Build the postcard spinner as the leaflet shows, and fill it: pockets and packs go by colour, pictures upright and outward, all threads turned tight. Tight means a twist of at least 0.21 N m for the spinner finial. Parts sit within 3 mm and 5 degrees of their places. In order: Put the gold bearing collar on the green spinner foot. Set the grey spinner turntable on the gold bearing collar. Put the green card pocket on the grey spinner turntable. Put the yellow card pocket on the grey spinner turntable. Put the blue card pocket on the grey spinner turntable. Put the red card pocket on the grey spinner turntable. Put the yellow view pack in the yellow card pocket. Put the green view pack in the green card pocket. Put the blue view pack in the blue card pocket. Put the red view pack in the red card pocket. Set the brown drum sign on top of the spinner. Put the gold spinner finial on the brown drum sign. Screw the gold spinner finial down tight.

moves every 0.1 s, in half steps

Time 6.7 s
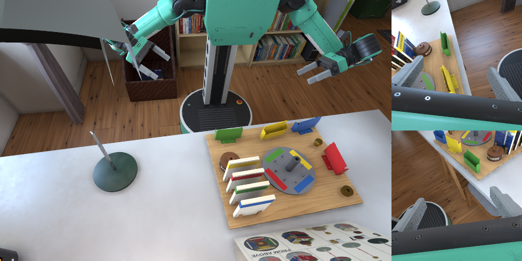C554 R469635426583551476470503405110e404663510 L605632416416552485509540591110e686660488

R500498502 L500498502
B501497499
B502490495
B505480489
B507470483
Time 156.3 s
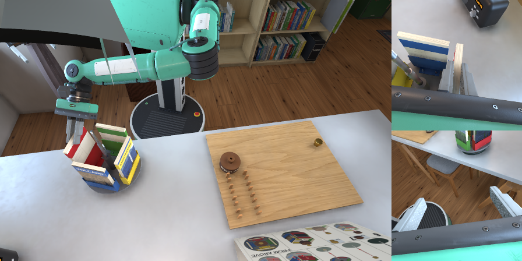C554 R343635440569551449439503421110e311662543 L405645341487562423401499516012e504592383

L502534516490500501500e490514499
L503526510494500501500
L503518506
L502514504
L502508502
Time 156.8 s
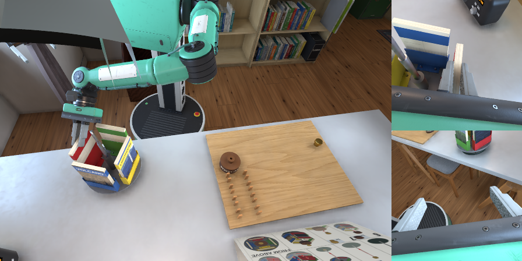C554 R343635440569551449439503421110e311662543 L405652342486559420401499516012e503596383

hold
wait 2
L502498502498500500517
hold
hold
L502498502
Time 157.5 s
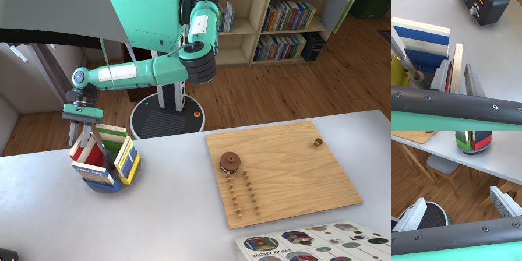C554 R343635441569551449439503421110e311662543 L405652343486558420401499516029e503596383

L503490508
L504478518
L510456531
L514434545
L521414542500496502522e515450506
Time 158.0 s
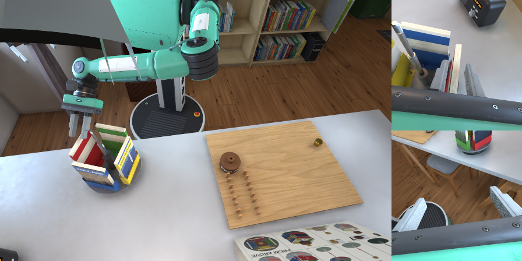C554 R343635440569551449439503421110e311662543 L407644348486558420401499516029e505592383

L531398524500494500500e523440509
L554402497502488500500e540444511
L588422475502478500500
L614452463502472500500
L628476464500468500500
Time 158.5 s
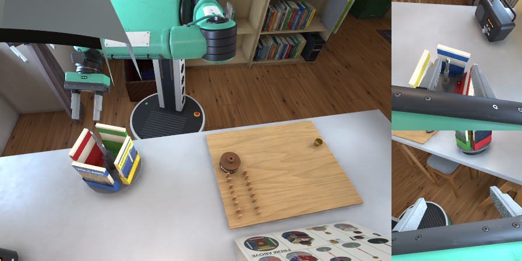C554 R343635441569551449439503421110e311662543 L424623347498559419400499502051e518580386

L631502469500468500500e574504509
L630526478500468498500e574514509
L627544484502468498500e570522509
L626554490502468500500e568528512
L627556496500468500500e572530515
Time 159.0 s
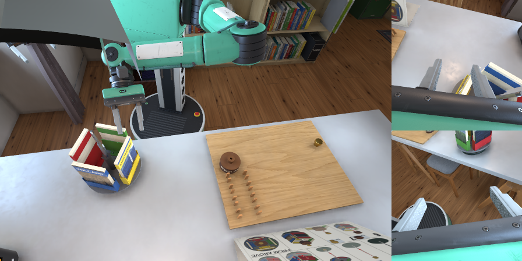C554 R343635440569551449439503421110e311662543 L458630341521560423404499473051e538584389

L625556502500468500500e571532517
L624556509502468500500e567534520
L625556515502468500500e565530524
L622556523502470500500
L620554527500470500500
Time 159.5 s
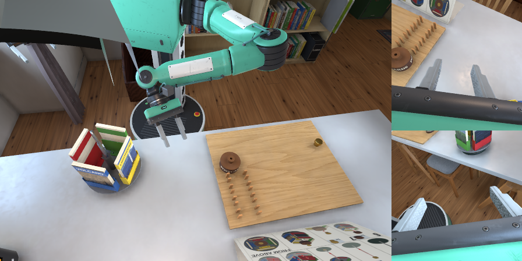C554 R343635440569551449439503421110e311662543 L490645344542561432415499447051e557592396

L621556533500470498500
L620554537502470500500
L616552544502470500500e564526544
L608548545500472500500e558522545
L588540539500476500500e547518538
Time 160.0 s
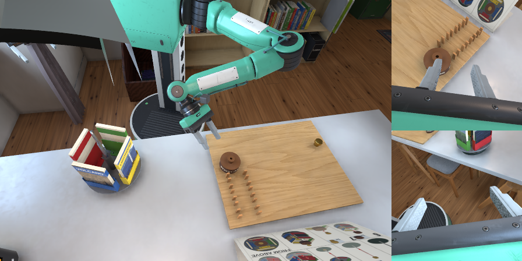C554 R343635440569551449439503421110e311662543 L521660354558561446432499426051e575600408

L560528527500484500500
L534516516502490500500
L513506508
hold
hold
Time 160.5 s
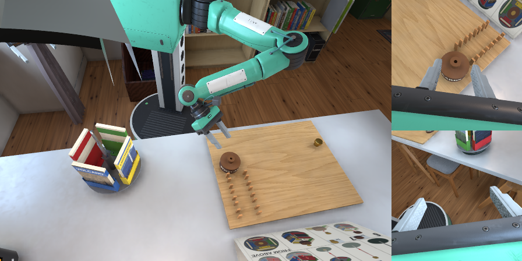C554 R343635440569551449439503421110e311662543 L529664358562562452439500421051e580602412

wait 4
L500500502
hold
hold
L500498500
L500500500
L506510497
L515524490
L524540483
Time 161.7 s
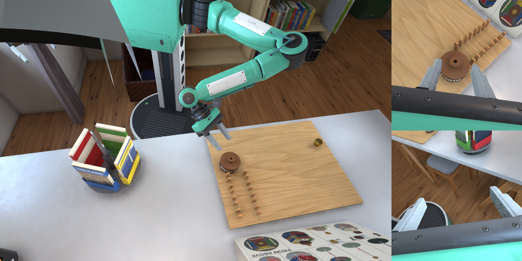C554 R343635440569551449439503421110e311662543 L530667357562562452439500421051e580603412

L530552478
L531554476
L528548478
L522538483e496508497
L519528490
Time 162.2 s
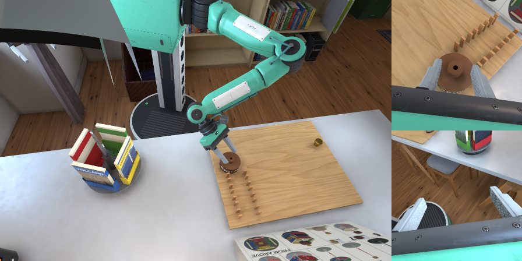C554 R343635440569551449439503421110e311662543 L538680351562562452439500421051e580607412

L511516493
L506508497
L502502500
hold
hold
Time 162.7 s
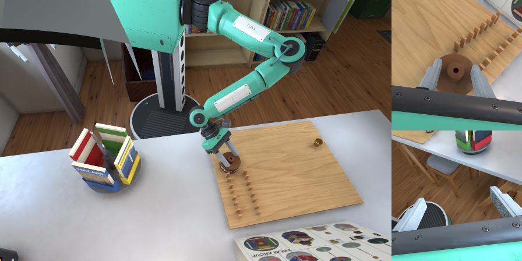C554 R343635440569551449439503421110e311662543 L539683350562562452439500421051e580608413

L500498502498500500460
L500498502498500500460
L500498502500500500462
hold
hold
hold
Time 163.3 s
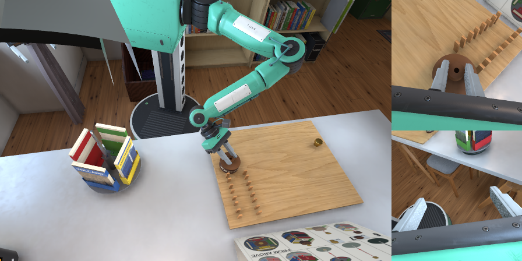C554 R343635440569551449439503421110e311662543 L539683350562562452439500421027e580608413

L500484502
L500464502
L500434502
L498412502500502500500
L480398504500508500500e514464514
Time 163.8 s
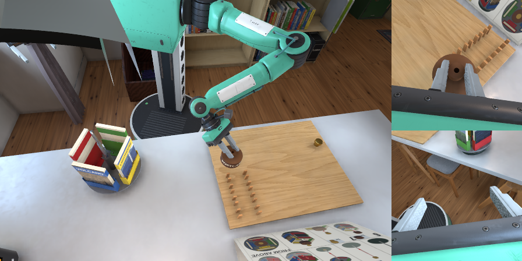C554 R343635440569551449439503421110e311662543 L538668350561562451437500422027e583604416

L457398509500518500500e500462504
L426414517500530500500e493466495
L404436522500540498500e484476484
L392444520500546498500e475476477
L387444516500548500500e473472475
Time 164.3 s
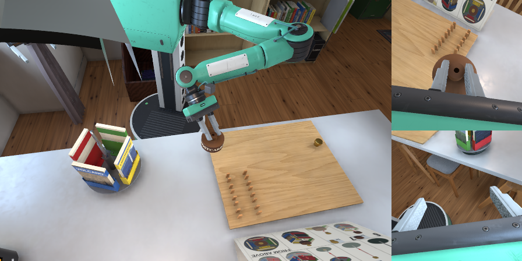C554 R343635440569551449439503421110e311662543 L516648354543561434416501446027e581596414

L386444510500546502500e470474473
L386444504500548502500e467470474
L387446498500548502500e463468474
L386444492500548500500e463468474
L387442486500548502500e461470477
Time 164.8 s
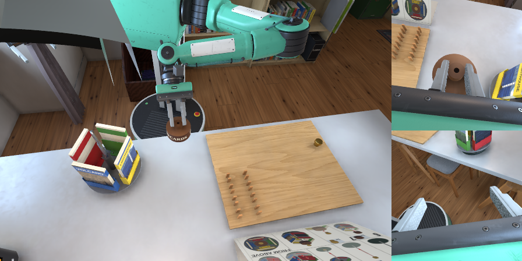C554 R343635440569551449439503421110e311662543 L485634354511562422401501487027e572588407

L387444480500548502500e463472478
L388446474500548502500e463476478
L390450472500548502500e461480479
L397454469498544502500e459482479
L414460471498538502500
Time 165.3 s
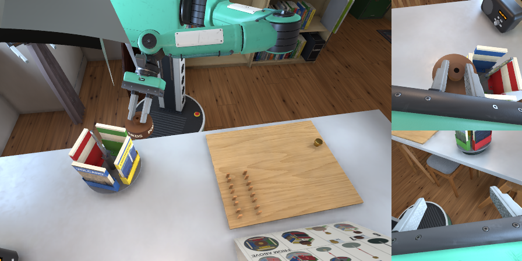C554 R343635440569551449439503421110e311662543 L456621346478562424404500528027e561581401

L439472477500528500500
L464482484500518500500
L485490494
L498496498
hold
hold
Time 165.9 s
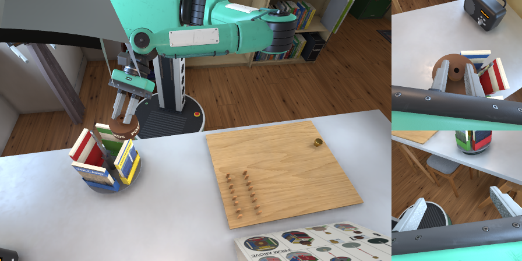C554 R343635440569551449439503421110e311662543 L449617343470562427408500539027e557580399

hold
hold
L506498501
hold
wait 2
L494492501
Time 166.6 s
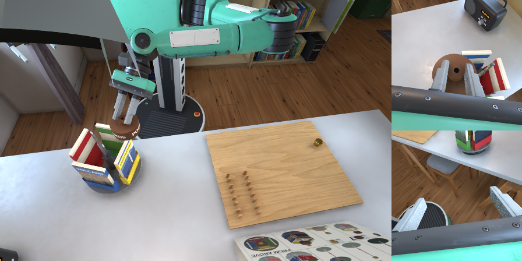C554 R343635440569551449439503421110e311662543 L449617343470562427408500539027e558580399

L482484500
L464470499498500502500
L445464497e447474482
L435472494e435474478
L429486495e431482476
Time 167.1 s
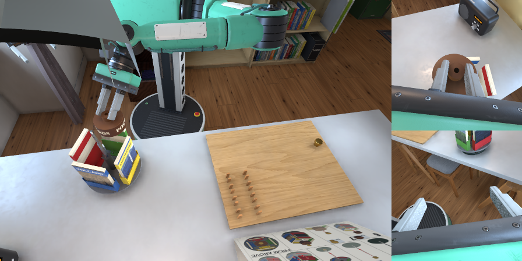C554 R343635440569551449439503421110e311662543 L438611342469561427408500539027e547575395

L429500495498502500500
L435506496
L457512497
L482516500
L496512502
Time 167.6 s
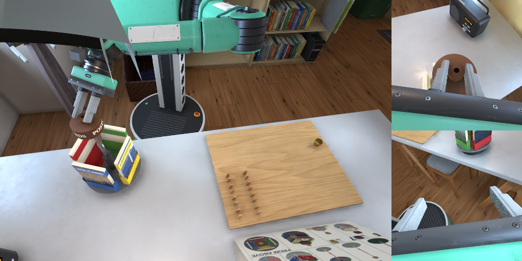C554 R343635440569551449439503421110e311662543 L424614340469561427408500539027e534576390

hold
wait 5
L502496502
hold
hold
hold
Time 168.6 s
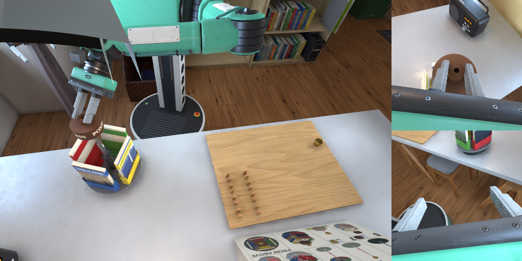C554 R343635440569551449439503421110e311662543 L424614340469561427408500539027e533576390

L504504501
L504512501
L504514501
L502512504
L502506504
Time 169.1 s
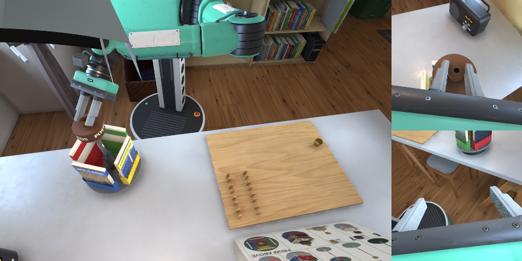C554 R343635440569551449439503421110e311662543 L424617340469561427408500539027e534577389

hold
L502498502
hold
L502500502
L502512502
L502526502
L502544502e495518495
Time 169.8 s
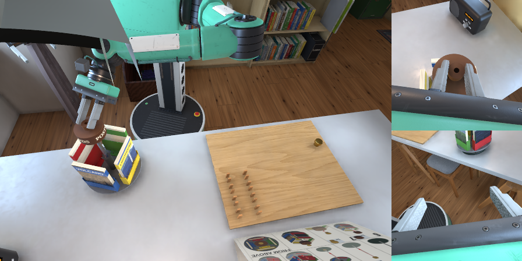C554 R343635440569551449439503421110e311662543 L424622340469561427408500539027e533579389

L502556502e493522493
L502548502
L502532502
L502520504
L502514504
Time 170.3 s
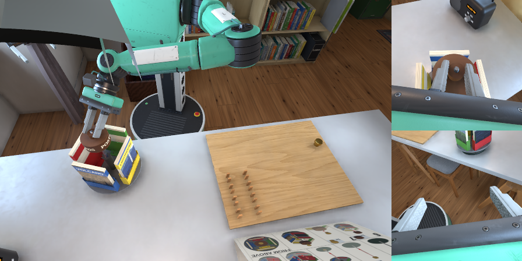C554 R343635440569551449439503421110e311662543 L424632340469560427408500539027e533584387

L502506502
hold
L502498502
hold
L502498502500500500517
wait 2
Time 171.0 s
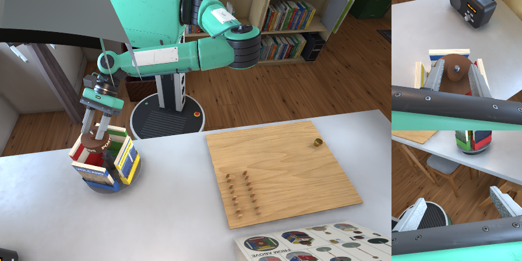C554 R343635441569551449439503421110e311662543 L424633340469561427408500539044e533585387

hold
L504496503
L507484511
L511470521
L519448536
L528434547500498500506e526460517
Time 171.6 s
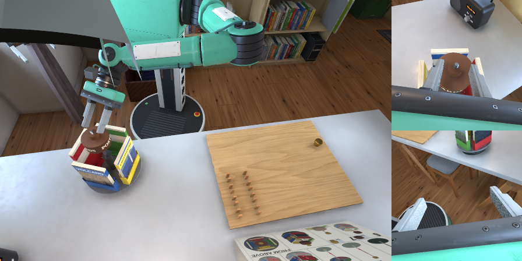C554 R343635440569551449439503421110e311662543 L426627344469561427408500539044e535582389

L552442548504498500500e545462525
L580466540508496499500e570482529
L608498527514494498500e591502537
L623522517516492498500e602516544
L627534512516492498500e605526549
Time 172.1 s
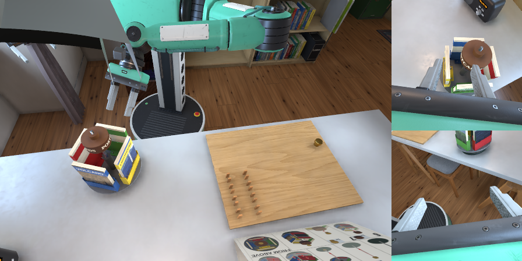C554 R343635440569551449439503421110e311662543 L447621354472567431406498535050e555578398

L627534512516492496500e602530556
L627532512516490496500e599532562
L627532512518490498500e593534569
L627532512518492498500e590536575
L627532512516492496500e585538580
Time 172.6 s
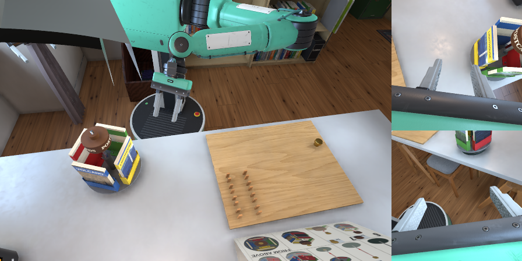C554 R343635440569551449439503421110e311662543 L481630357479577440404495527050e582587416

L625532513516492496500e577540583
L625532513516490498500e567536586
L625532513516490498500
L625532513516492496500
L625530513516492496500
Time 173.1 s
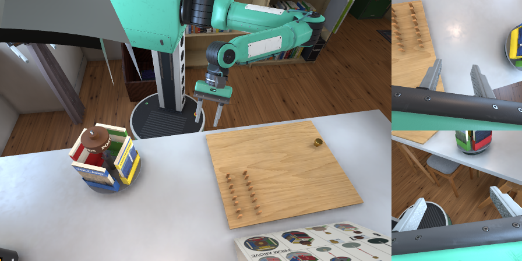C554 R343635441569551449439503421110e311662543 L514639360485585449402494519050e599598440

L625530513516492498500
L625530513516492498500
L625532515518490496500
L623532515518490496500
L623530513516492496500
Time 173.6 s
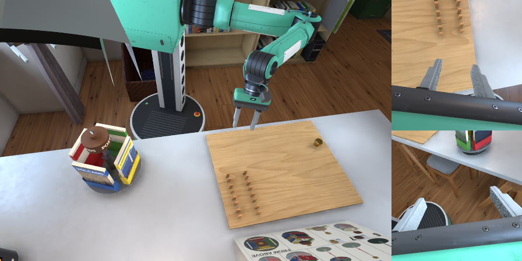C554 R343635440569551449439503421110e311662543 L547648363490592462401494510050e606606459

L623528513514492498500
L625530515516492498500e505520540
L623530513516492496500e503518528
L621530513516492496500e502512520
L625530515516490496500
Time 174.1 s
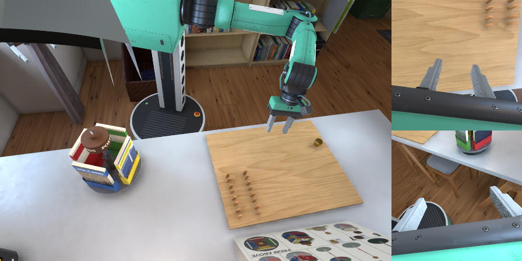C554 R343635440569551449439503421110e311662543 L579656367494597475400495503050e608611470

L625528515516490496500
L623528513516492496500
L623530513516492496500
L621528513516492496500
L621526513514492496500
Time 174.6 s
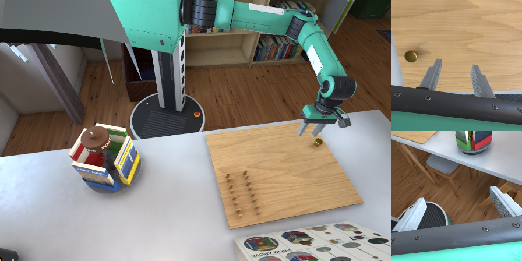C554 R343635440569551449439503421110e311662543 L612665370497599489400497494050e608609469

L616526512514492496500
L606524513514492496500
L578516508510494497500
L549508506506496497500
L523502503
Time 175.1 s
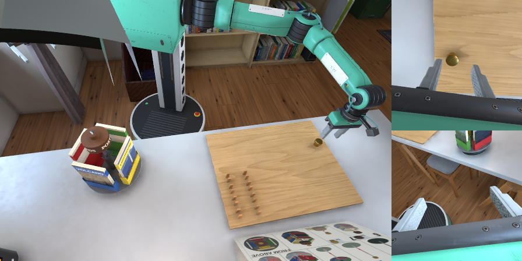C554 R344635440569551449439503421110e311662543 L637671373499600500401499488050e607607461

hold
L498498500500500498500
hold
L498500500
L499512504
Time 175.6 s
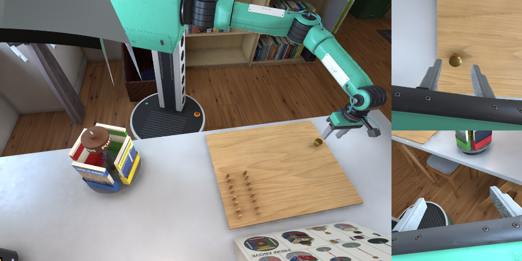C554 R344635440569551449439503421110e311662543 L637671373500600500401500488050e606607460

L497528508
L496548515
L496562519
L497564521
L496558519
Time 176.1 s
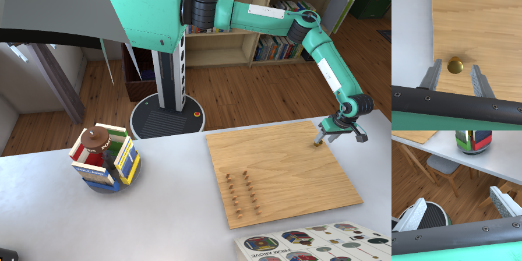C554 R344635440569551449439503421110e311662543 L637685376500600500401500488050e607607461

L498548516
L498534512
L499520506
L499510504
hold
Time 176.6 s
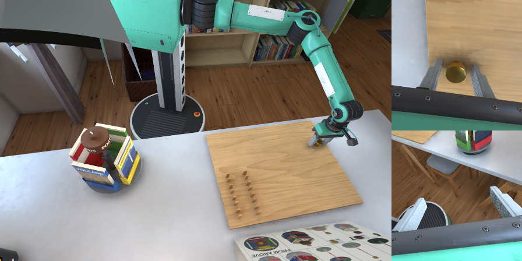C554 R344635440569551449439503421110e311662543 L636694379500600500401500488050e607607461

hold
L498496502500500500477
hold
hold
hold
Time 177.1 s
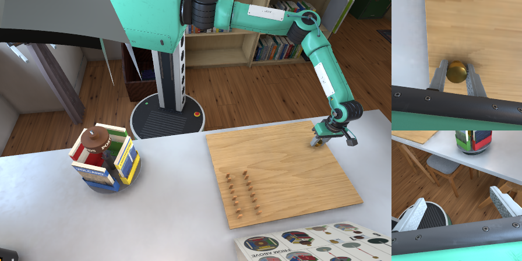C554 R344635440569551449439503421110e311662543 L636694379500600500401500488031e607607461

hold
L500496502500500500494
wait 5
L494496503e499506504
Le499506506
hold
hold
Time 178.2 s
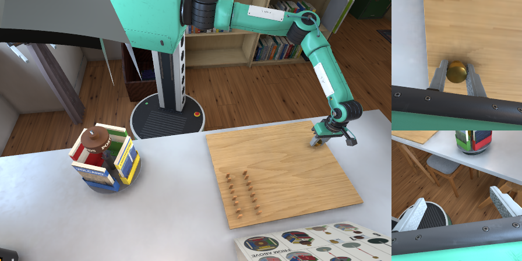C554 R344634440569551449439503421110e311662543 L636693379500600500401500488031e607608462

hold
L498480500
L489462495500498500500
L461452479500492498500
L430448458500484498500
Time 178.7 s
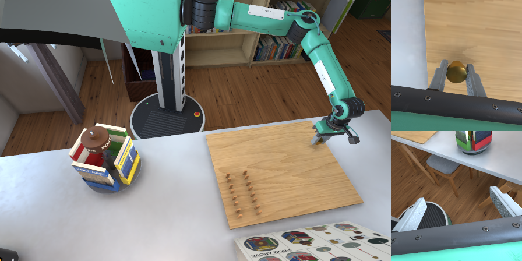C554 R344634440569551449439503421110e311662543 L633688377500600500401500485031e607608463

L408452445500480500500
L396458440500476500500
L392462441500476500500
L392460441500476500500e483486448
L390458445500476500500e481480444
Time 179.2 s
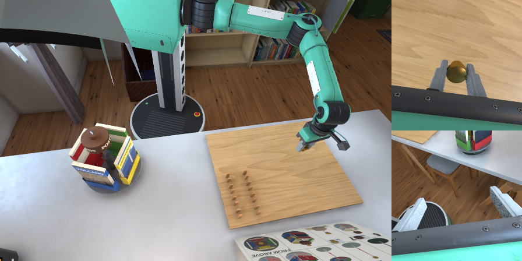C554 R343635440569551449439503421110e311662543 L607677361500600500406500465031e604606453

Re502496504 L389458447500476500500e479478442
L385460450500474500500e474482441
L385458452498474500500e472482441
L384458456498474500500e470480441
L384458460500474500500e466478440
